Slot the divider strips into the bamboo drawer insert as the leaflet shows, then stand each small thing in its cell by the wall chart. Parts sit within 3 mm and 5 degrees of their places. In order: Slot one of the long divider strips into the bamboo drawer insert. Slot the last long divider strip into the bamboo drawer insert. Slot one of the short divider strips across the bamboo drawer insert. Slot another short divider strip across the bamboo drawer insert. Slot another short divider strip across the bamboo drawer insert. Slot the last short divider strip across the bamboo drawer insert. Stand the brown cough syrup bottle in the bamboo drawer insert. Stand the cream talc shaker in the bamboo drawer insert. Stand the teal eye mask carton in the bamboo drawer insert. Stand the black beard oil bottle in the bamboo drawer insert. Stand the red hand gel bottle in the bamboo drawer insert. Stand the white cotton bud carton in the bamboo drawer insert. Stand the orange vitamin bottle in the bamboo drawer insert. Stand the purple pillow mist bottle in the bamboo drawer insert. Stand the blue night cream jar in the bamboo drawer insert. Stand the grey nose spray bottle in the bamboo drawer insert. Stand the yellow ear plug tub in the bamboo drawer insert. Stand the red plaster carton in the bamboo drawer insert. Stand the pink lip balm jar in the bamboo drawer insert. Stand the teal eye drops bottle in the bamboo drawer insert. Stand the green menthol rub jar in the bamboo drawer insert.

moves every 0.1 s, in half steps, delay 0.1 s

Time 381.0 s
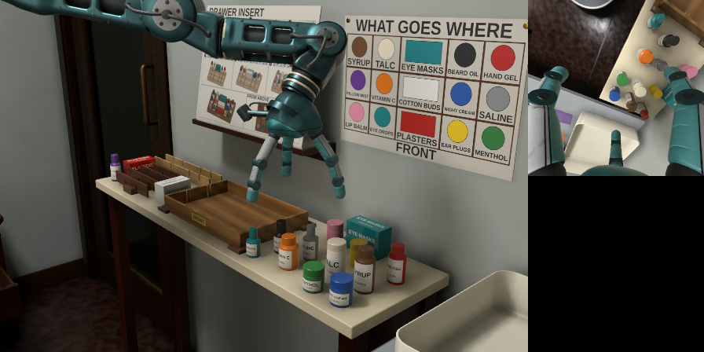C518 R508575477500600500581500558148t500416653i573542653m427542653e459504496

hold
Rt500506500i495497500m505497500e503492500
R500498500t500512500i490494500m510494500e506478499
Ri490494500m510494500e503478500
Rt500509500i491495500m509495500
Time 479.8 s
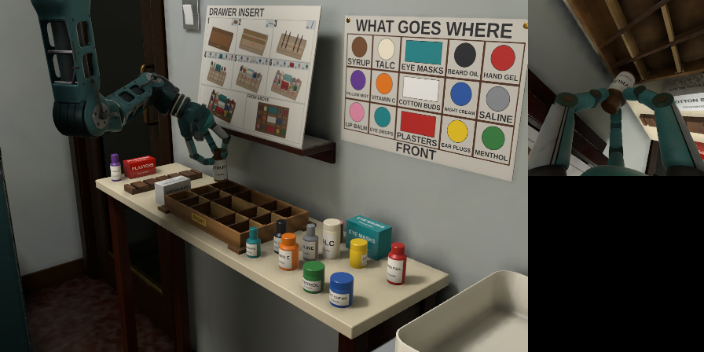C518 R464595598540586533412526539027t500479652i518510651m480511651e405553524

Ri492494496m510491495
R500502500499500502500i492494496m510491495
R503518504497500501500i492494496m510491494
R506536506495500502500i492494496m510491494
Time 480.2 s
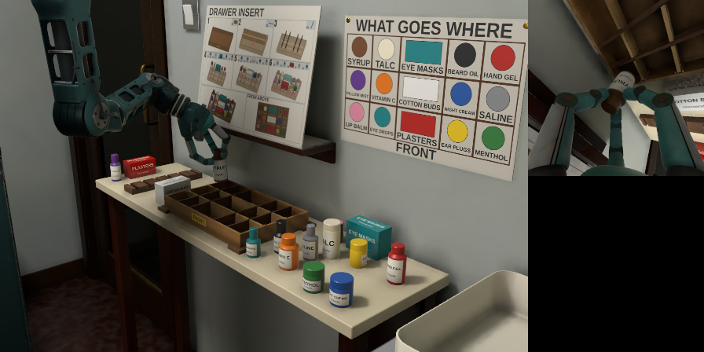C518 R464595598539586533412525539027t500479652i518510651m480511652e405553524

R510550507495500502500i492494496m510490494
R509550509496500503500i492494496m510490495
R508538506496500503500i492494496m510490495
R504522502i492494496m510490495
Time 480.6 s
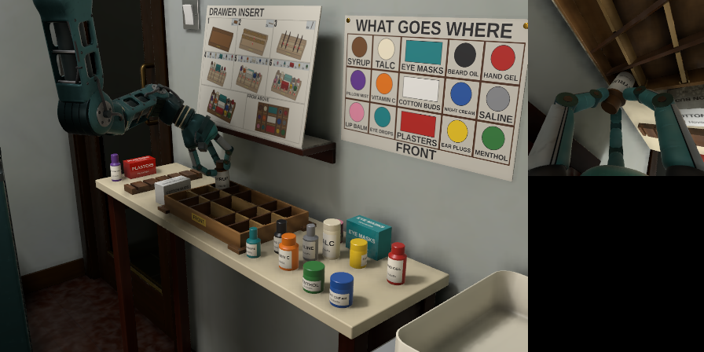C518 R466605600538587530411526538027t500479652i518510651m480511651e406552527

R502510501i492494496m510490495
Ri492494496m510490494
Ri492494496m510490494
Ri492494496m510490494
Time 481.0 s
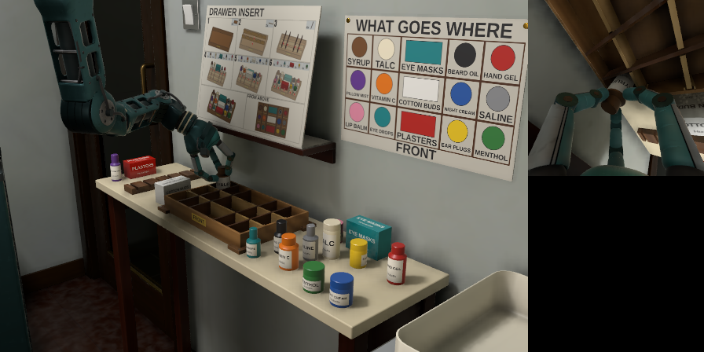C518 R467608600538588529411526538027t500479652i518510651m480511652e407552529

Rt500507497i494496497m508492496
Rt500502499i498499499m503497499
Rt500499500i501500500m499500500
Rt500499500i501501500m499501500
Rt500498500i502501500m498501500
Rt500498500i502501500m498501500
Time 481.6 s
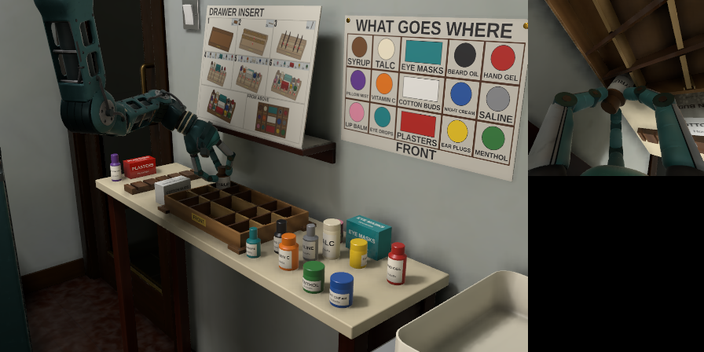C518 R467608600538588529411525538030t500477652i519511651m479512652e407552529

Rt500495500i504503500m496502500
Ri505503501
Rt500496500
hold
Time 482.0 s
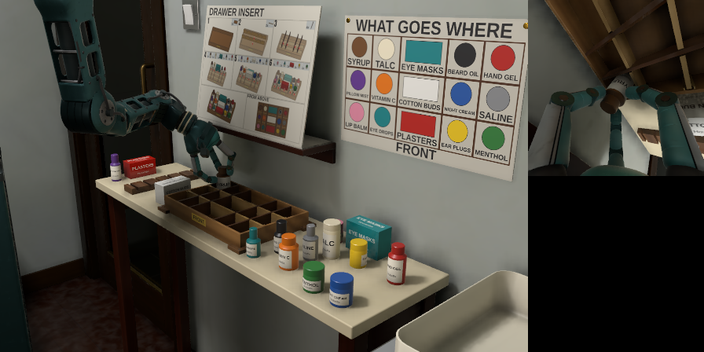C518 R467608600538588529411525538038t500472652i523513651m476514652e407552529

R498496499
R490480493i501501500
R482460486
R479452484
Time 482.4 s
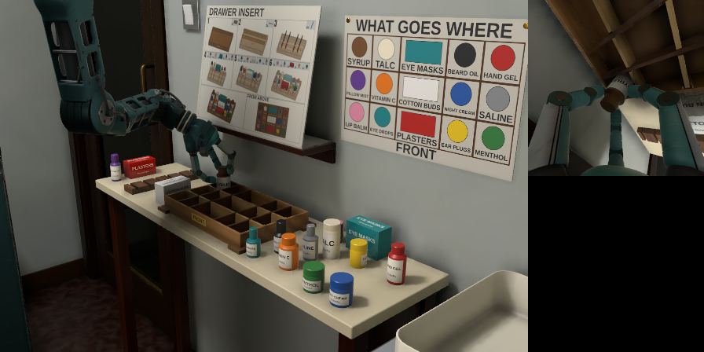C518 R466606600538588529411526538042t500471652i525514652m475515652e406552528

R481456485
R488472489
hold
hold
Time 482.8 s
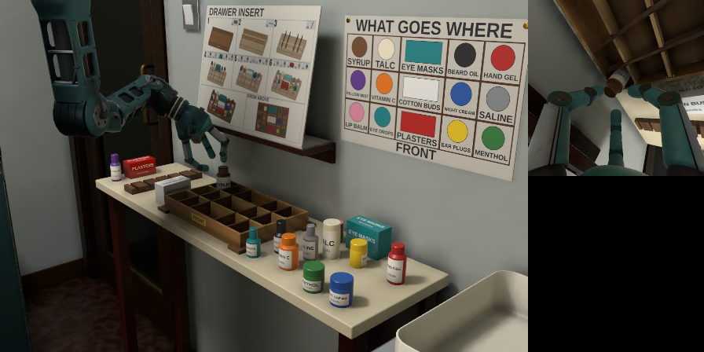C518 R462597597538588529411525538042t500471652i526515652m475515652e405553524

hold
hold
hold
R498484487501506503500t500496500i503502500m497502500
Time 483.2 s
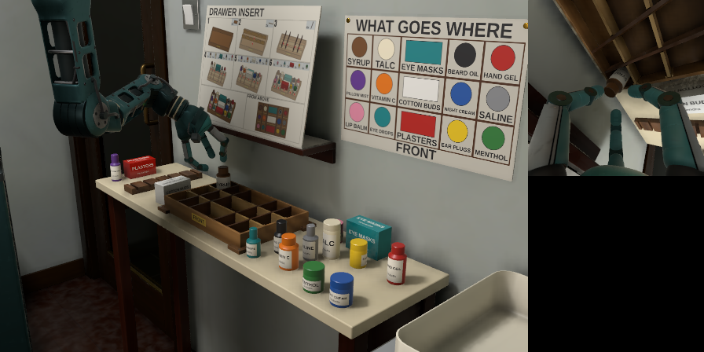C518 R462597597538588529411525538042t500471652i526515652m475515652e405553524

R499468472502514505500
R505462457503524511500
R513466446505532512500
R521474439505534512500
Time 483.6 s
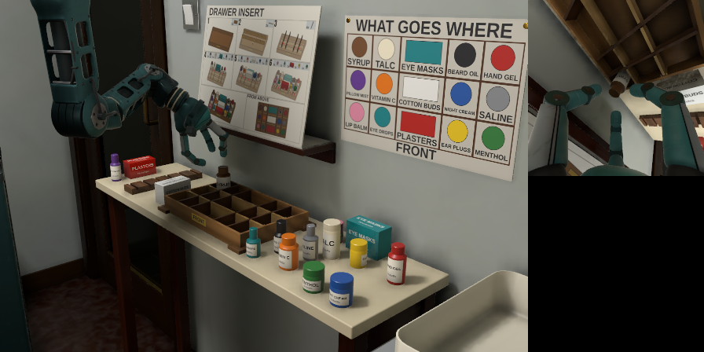C518 R463591590536589526415520549049t500467652i528516652m472516652e404553523

R528484434503536511500
R536496428504536509500
R544504421504538505500
R555510414506538501500
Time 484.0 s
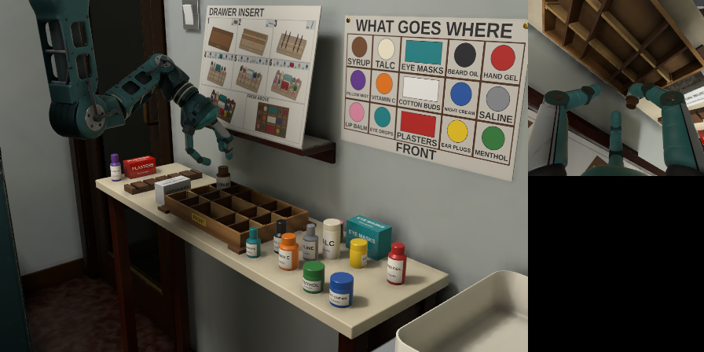C518 R469589576536591521429512570049t500467652i529516652m472516652e404553521

R564510409505536498500
R566504408506534497500
R568492409506532497500
R571482413507532495500
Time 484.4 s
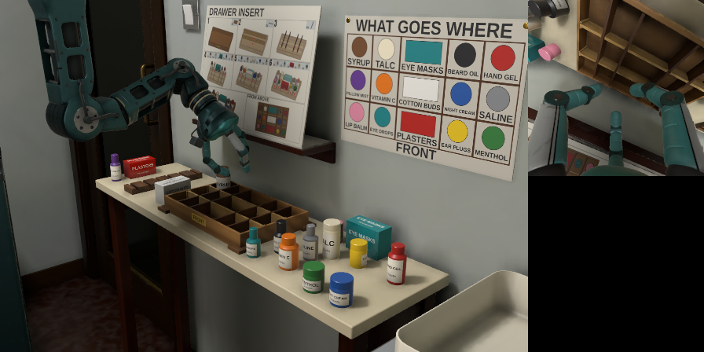C518 R481590559540590516447509584049t500467652i529516652m472516652e403553519

R573474414506532494500
R574472415506532494500
R576474416506532494500
R580480420506534494500
